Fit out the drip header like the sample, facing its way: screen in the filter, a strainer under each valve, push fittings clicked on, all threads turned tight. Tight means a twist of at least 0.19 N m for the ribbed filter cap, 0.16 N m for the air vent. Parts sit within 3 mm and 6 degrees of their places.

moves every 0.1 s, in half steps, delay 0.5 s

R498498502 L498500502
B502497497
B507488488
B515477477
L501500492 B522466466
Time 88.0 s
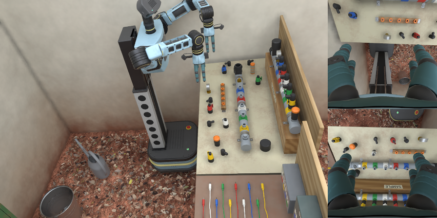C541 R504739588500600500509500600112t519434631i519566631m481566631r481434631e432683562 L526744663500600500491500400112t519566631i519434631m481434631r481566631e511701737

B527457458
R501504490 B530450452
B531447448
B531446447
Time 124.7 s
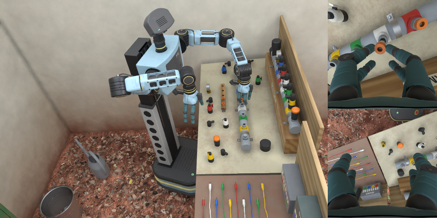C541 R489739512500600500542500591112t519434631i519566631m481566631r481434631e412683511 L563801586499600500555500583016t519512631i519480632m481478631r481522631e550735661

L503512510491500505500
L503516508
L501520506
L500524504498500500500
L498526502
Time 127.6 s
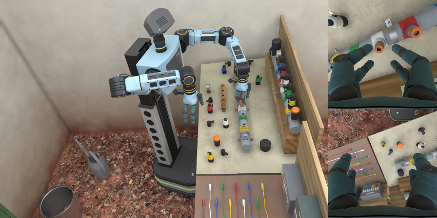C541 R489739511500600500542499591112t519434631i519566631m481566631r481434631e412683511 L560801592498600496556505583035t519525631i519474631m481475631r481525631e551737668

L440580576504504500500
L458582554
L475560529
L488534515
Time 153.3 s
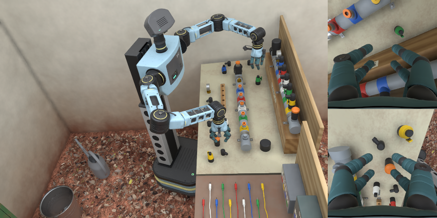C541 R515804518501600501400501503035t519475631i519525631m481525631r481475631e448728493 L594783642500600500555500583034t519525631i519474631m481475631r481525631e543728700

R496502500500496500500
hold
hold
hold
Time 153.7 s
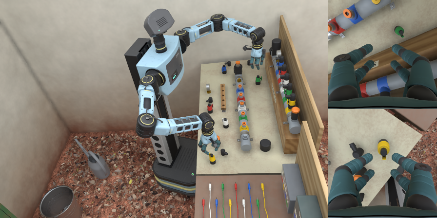C541 R501811509500600500408500462035t519475631i519525631m481525631r481475631e431730491 L594783642500600500555500583034t519525631i519474631m481475631r481525631e543728700

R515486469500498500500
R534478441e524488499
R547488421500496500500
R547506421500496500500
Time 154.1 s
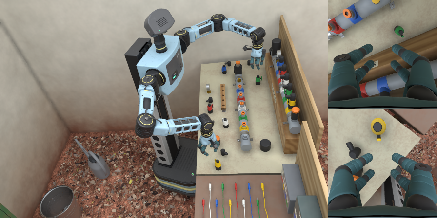C541 R500812508500600500409500459035t519475631i519525631m481525631r481475631e430730491 L594783642500600500555500583034t519525631i519474631m481475631r481525631e543728700

R534514443500496498500
R518510468
hold
hold
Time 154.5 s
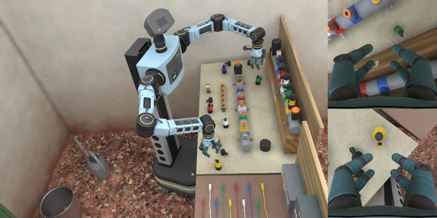C541 R503810503500600500409500458035t519475631i519525631m481525631r481475631e431730491 L594783642500600500555500583034t519525631i519474631m481475631r481525631e543728700

hold
hold
hold
R500498502
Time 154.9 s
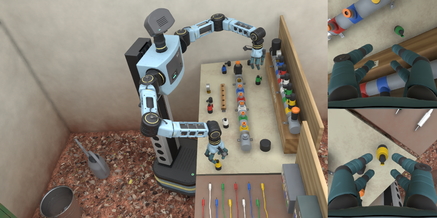C541 R508812494500600501410500456035t519475631i519525631m481525631r481475631e436729491 L594783642500600500555500583034t519525631i519474631m481475631r481525631e543727700

R500498502
hold
R500500502
R500500502
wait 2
R498512502500500502500t500504500i500496500m500496500r500504500
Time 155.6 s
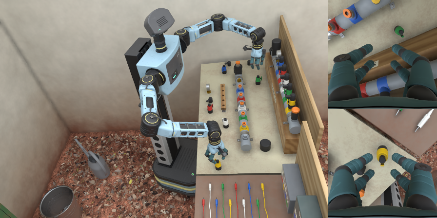C541 R509812494501600500410501456035t519475631i519525631m481525631r481475631e436729491 L594783642500600500555500583034t519525631i519474631m481475631r481525631e543727700

R498526500t500505499i500492498m500492498r500508498
R498542500t500504500i500496500m500497500r500503500
R498550500500502500500t500507498i500490497m500490497r500510497
R496554502t500499501i500501501m500501501r500499501
R498550502t500499501
R496540502
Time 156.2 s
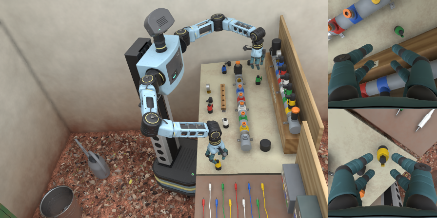C541 R509813494500600500410500456031t519477631i519524631m481523631r481477631e437730491 L594783642500600500555500583034t519525631i519474631m481475631r481525631e543727700

R498530502
R498518502
hold
hold
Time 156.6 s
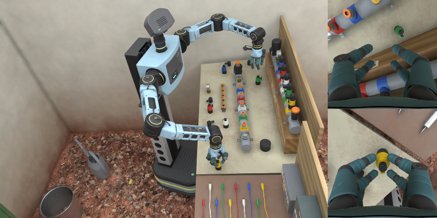C541 R509821494499600500410500457021t519481631i519518630m481518630r481482630e439732492 L594783642500600500555500583034t519525631i519474631m481475631r481525631e543727700

hold
hold
R498500500t500506500i500495500m500495500r500505500
hold
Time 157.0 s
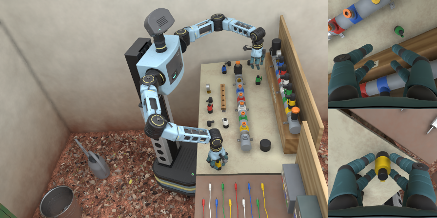C541 R509826494500600500410500457025t519479631i519521631m481521631r481480631e441734492 L594783642500600500555500583034t519525631i519474631m481475631r481525631e543727700

Rt500506500m500495500r500505500
R500500502t500506500i500495500m500495500r500505500
Rt500506500i500495500m500495500r500505500
Rt500506500i500495500m500495500r500505500
Rt500502499i500498499m500498499r500501499
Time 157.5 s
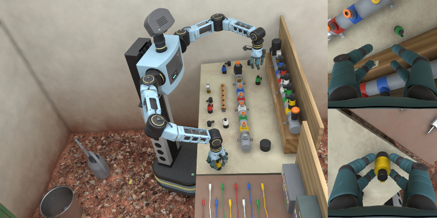C541 R509826494500600500410500457021t519482631i519519631m481519631r481481631e441734492 L594783642500600500555500583034t519525631i519474631m481475631r481525631e543727700

R498496502500498500500t500509495i500487494m500487494r500513494
R503478506500492500500t500516491i500475487m500475487r500524487
R512454517500484500500t500520489i500469482m500469482r500530482
R536434544500470500500i500473484
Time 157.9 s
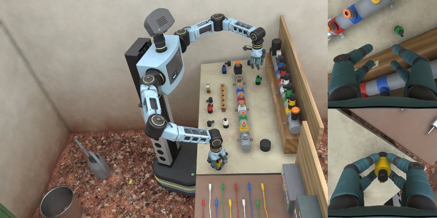C541 R509826494500600500410500457010t519488632i519515631m481514631r481486631e441734492 L594783642500600500555500583034t519525631i519474631m481475631r481525631e543727700

R559424571500458500500i500475485m500472483r500528483e548476505
R579424593500450500500m500472483
R589426606500446500500t498508496i500483491m500479489r500521489
R595432613500446500500t498507497m500480490r500520490
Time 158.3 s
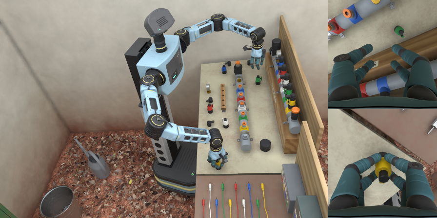C541 R509825494500600500411500455003t519492630i519511630m481512631r481489630e441734492 L594783642500600500555500583034t519525631i519474631m481475631r481525631e543727700

R596436615500446500500
R596440617500446500500
R596442617500446500500
R598448619500444498500e612482566
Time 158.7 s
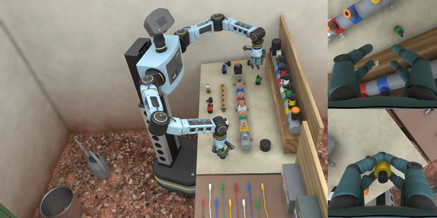C541 R518813505500600500423500436000t520496628i519509629m481511630r481488630e446731493 L594783642500600500555500583034t519525631i519474631m481475631r481525631e543727700

R598456617502442498500
R589470608502442498500t499509496i500482491m500479489r500522489
R575486592502446498500t499511494i500479488m500476486r500525486
R548496561500460498500t499513493i500477486m500473484r500528484
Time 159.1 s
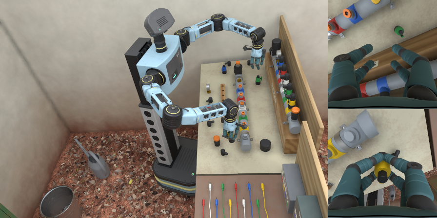C541 R534803523499600499445499416000t520495628i519509629m481511630r481488630e462728498 L594783642500600500555500583034t519525631i519474631m481475631r481525631e543727700

Rt498513492i500475485m500472483r500529483
R507500511
Rt498508496i500483491m500480489r500521489
Rt499507496m500481490r500521490
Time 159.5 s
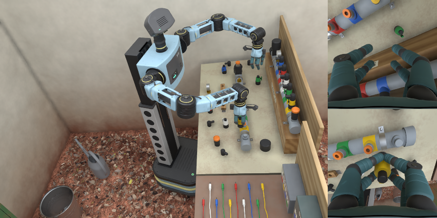C541 R550797541499600500474500403000t520496628i519509629m481511630r481488630e480726509 L594783642500600500555500583034t519525631i519474631m481475631r481525631e543727700

hold
Rr500521490
hold
R496498496
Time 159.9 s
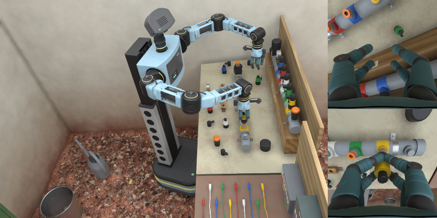C541 R554797547500600500487500401000t520496628i519509629m481511630r481488630e486727516 L594783642500600500555500583034t519525631i519474631m481475631r481525631e543727700

hold
hold
hold
hold
R496502500500510502500
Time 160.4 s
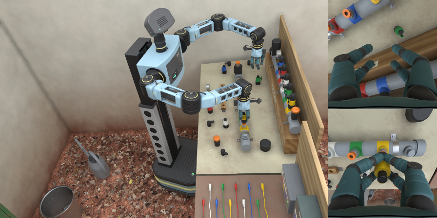C541 R555797547500600500488500401000t520496628i519509629m481511630r481488630e486727516 L594783642500600500555500583034t519525631i519474631m481475631r481525631e543727700

R498504498502520504500
R498508498501528506500
R498512498501530506500
R498518500502524504500
R498524500
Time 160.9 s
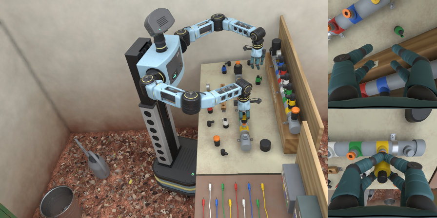C541 R555797547500600500487500401000t520496628i519509629m481511630r481488630e486727515 L594783642500600500555500583034t519525631i519474631m481475631r481525631e543727700

R498526500
R496526500
R496528500
R496526500
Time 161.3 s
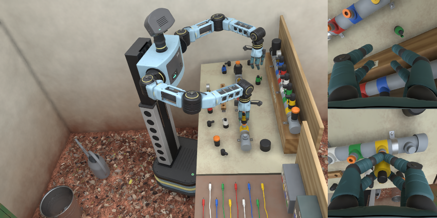C541 R555798547497600501473500404000t520496628i519509629m481511630r481488630e487728517 L594783642500600500555500583034t519525631i519474631m481475631r481525631e543727700

R498518500
Rt498509496i500482491m500479489r500522489
R496508500t498511494i500479488m500476486r500525486
Rt498512493i500477486m500474484r500528484
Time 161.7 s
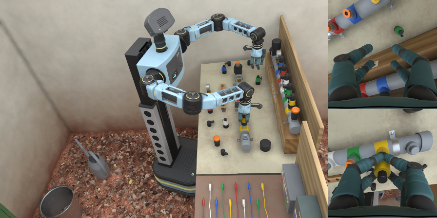C541 R555803547496600501469500405000t520496628i519509629m481511630r481488630e487730517 L594783642500600500555500583034t519525631i519474631m481475631r481525631e543727700

Rt499513492i500475485m500472483r500529483
hold
R496508500
R496518500
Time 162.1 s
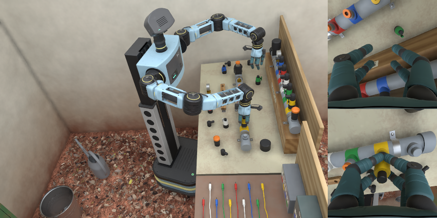C541 R555805547496600501469500405000t520496628i519509629m481511630r481488630e488731518 L594783642500600500555500583034t519525631i519474631m481475631r481525631e543727700

R496526500
R496534500
R496534500
hold
R496520500
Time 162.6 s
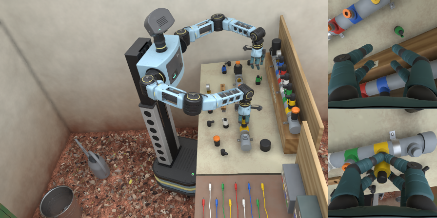C541 R555806547496600501469500405000t520496627i519509629m481511630r481488630e488732518 L594783642500600500555500583034t519525631i519474631m481475631r481525631e543727700

R496508500
R496500500
R496494500
R496492500
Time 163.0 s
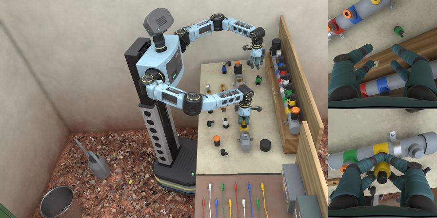C541 R555807547497600501469500405000t520497627i519508629m481511630r481488630e488733518 L594783642500600500555500583034t519525631i519474631m481475631r481525631e543727700

hold
Rt498510495i500479488m500476487r500526486
Rt498511494i500477486m500474485r500528484
Rt498512493i500476485m500473483r500529483
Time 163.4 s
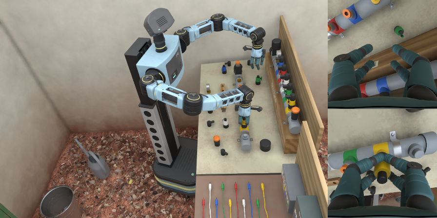C541 R555807547496600501469500405000t520497627i519508629m481511630r481488630e488733518 L594783642500600500555500583034t519525631i519474631m481475631r481525631e543727699

Rm500473484
Rt499512494i500476486
R498496500t499505497i500485491m500482490r500520489
Rt499490502i500502499m500500498r500502498
R498498500t499480504i500515502m500513501r500489501
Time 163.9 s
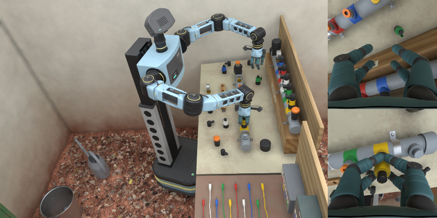C541 R555807547496600501469500405000t520496627i519509629m481511630r481488630e487732518 L594783642500600500555500583034t519525631i519474631m481475631r481525631e543727700

Rt499479503i500517502m500515501r500487501
Rt499481502i500518502m500515501r500487501
R496496500t499494500i500508501m500507501r500493500 L498502502500498500500
R496480500t499500500i500502500m500502500r500498500 L503516512500484500500
R496456500i500499500m500499500 L509536529500466500500
R496424500r500501500 L515564548500450500500
R492400497 L519586562500440500500
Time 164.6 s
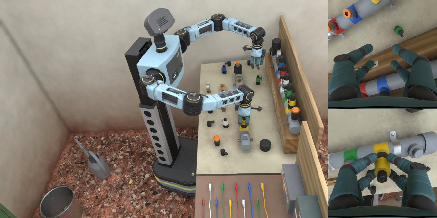C541 R555807547496600501469500405022t519480631i519518630m481519630r481480631e488732518 L594783642500600500555500583034t519525631i519474631m481475631r481525631e543727700

R471386487 L521600571500438500500
R443386470 L521606569502440498500
R409404450500500500500 L516600556502446498500
R384428435500500498500 L510586541502456498500
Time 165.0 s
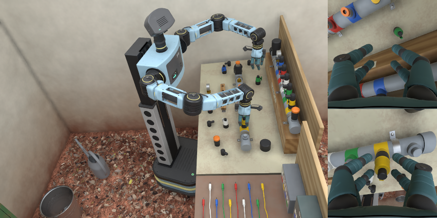C541 R555804547496600501469500405036t518474631i519526631m481526631r481474631e487731518 L595785644500600500549500587034t519525631i519474631m481475631r481525631e543728700

R367454427e380474419 L503558525500472498500
R359472425500500498500 L501530512
R355488426 L500510504500494498500
R357502428500500500500
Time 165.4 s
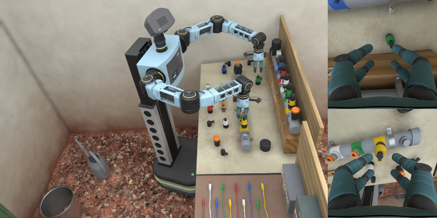C541 R552788545497600501469500405035t518475631i519526631m481525631r481475631e483723513 L599800654499600500518501598034t519525631i519474631m481475631r481525631e541732703

R374518436498500500500
R397532447
R431528466
R462518482
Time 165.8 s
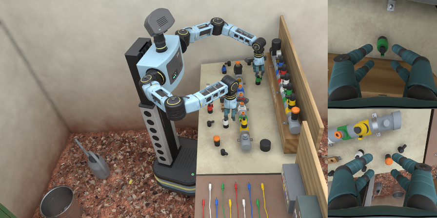C541 R533778534499600501469500405035t518475631i519526631m481525631r481475631e465718499 L600811659499600500499500600034t519525631i519474631m481475631r481525631e540736703

hold
hold
hold
hold
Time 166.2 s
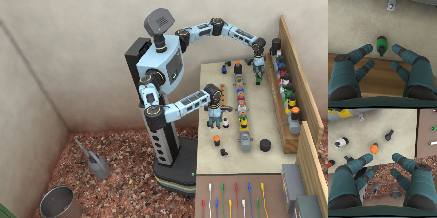C541 R513780524501600500469500405035t518475631i519526631m481525631r481475631e443721492 L600812659500600500498500600034t519525631i519474631m481475631r481525631e540736703

hold
hold
L498498500
hold
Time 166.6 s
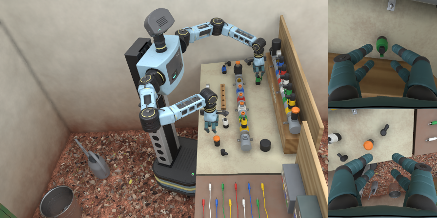C541 R508782521500600500469500405035t518475631i519526631m481525631r481475631e438722491 L600812659500600500498500600034t519525631i519474631m481475631r481525631e541736703

hold
L496510498500502500500t500498500i500504499m500503499r500496499
L496526498t500491498i500515496m500514496r500486496
L496542498t500497499i500506499m500505499r500495499
L496552500t500490497i500516495m500515495r500485495
L496554502t500502501i500496502m500496502r500504502
L498550500
L498542500
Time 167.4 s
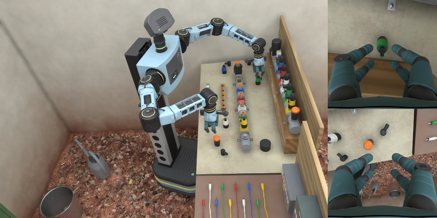C541 R508782521500600500469500405035t518475631i519526631m481525631r481475631e438722491 L600812659500600500499500600031t519524631i519476631m481476631r481524631e541736703

L498530500
L498518502
Li500499500
hold
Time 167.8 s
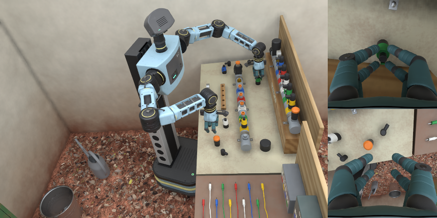C541 R508782521500600500469500405035t518475631i519526631m481525631r481475631e438722491 L600821659500600500499500600016t519518630i519486629m481485629r481515629e541739701

hold
hold
L498500500t500496500i500505500m500505500r500495500
L498502500
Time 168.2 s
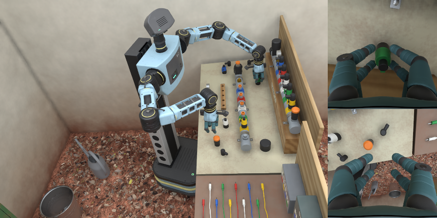C541 R508782521500600500469500405035t518475631i519526631m481525631r481475631e438722491 L600826659500600500499500600025t519521631i519480631m481479631r481521631e542741699

Lt500496500i500505500r500495500
Lt500496500i500505500m500505500r500495500
Lt500496500i500505500m500505500r500495500
Lt500496500i500505500r500495500
Lt500498500i500501500m500502500r500499500
L498496500500502500500t500493497i500512495m500511495r500488495
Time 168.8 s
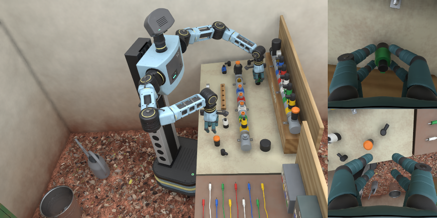C541 R508782521500600500469500405035t518475631i519526631m481525631r481475631e438722491 L600826659500600500499500600020t519518631i519482631m481482631r481518631e542742699

L496482498500510500500t500486493i500523487m500523488r500477488
L493466491498524500500t500481490i500531481m500530482r500470482
L483450470498554500500i500529483
L470442444500582500500m500527484e506474499
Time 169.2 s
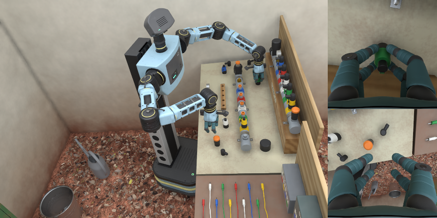C541 R508782521500600500469500405035t518475631i519526631m481525631r481475631e438722491 L600826659500600500499500600012t519514631i519487632m481486631r481514632e542742699

L457440417500604500500t499486493i500526484
R498500500 L449438398500612500500
L444440385500616500500
L441440379500618500500
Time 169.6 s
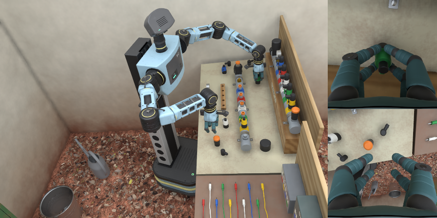C541 R508782521500600500469500405035t518475631i519526631m481525631r481475631e438722491 L600823658500600500506500600002t519510628i519491629m481490630r481512630e541741700

L437442375500620500500
L433444372500620502500
L433446370500618502500
L434450368500618502500
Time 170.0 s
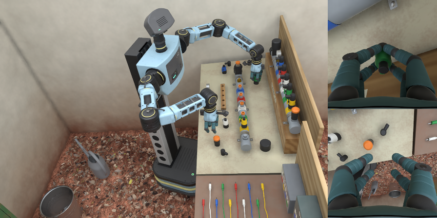C541 R508782521500600500469500405035t518475631i519526631m481525631r481475631e438722491 L593814645500600500558500582002t520509628i519491629m481490630r481512630e542737699

L434452368498618500500e524482410
L434456368498618500500
L433458370498618500500
L433462370498618500500
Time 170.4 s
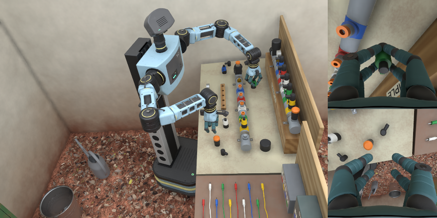C541 R508782521500600500469500405035t518475631i519526631m481525631r481475631e438722491 L584805625500600500596500529002t520509628i519491629m481490630r481512630e546735692

L435468374498620500500
L439476379498620500500
L442486385498618500500
L445498394498616500500
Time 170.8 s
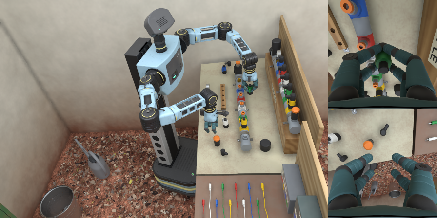C541 R508782521500600500469500405035t518475631i519526631m481525631r481475631e438722491 L574797603500600500593500464002t520509628i519491629m481490630r481512630e550733678

L455514415498608500500
L466528438498594500500
L482526466498564500500
hold
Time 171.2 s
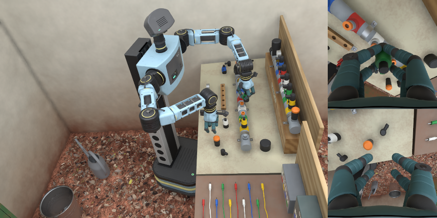C541 R508782521500600500469500405035t518475631i519526631m481525631r481475631e438722491 L564793583500600500552500414002t520509628i519491629m481490630r481512630e551731660

L496506498
hold
hold
hold
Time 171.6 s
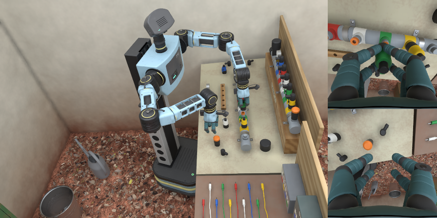C541 R508782521500600500469500405035t518475631i519526631m481525631r481475631e438722491 L557795569499600500496500400002t520509628i519491629m481490630r481512630e548732646

hold
hold
L501500506
hold
hold
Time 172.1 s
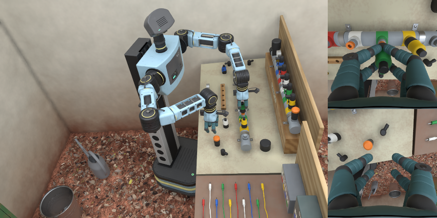C541 R508782521500600500469500405035t518475631i519526631m481525631r481475631e438722491 L556797568499600500487500401002t520509628i519491629m481490630r481512630e547733644

hold
hold
L500500504498490500500
L500504504498480502500
L502508504498470504500
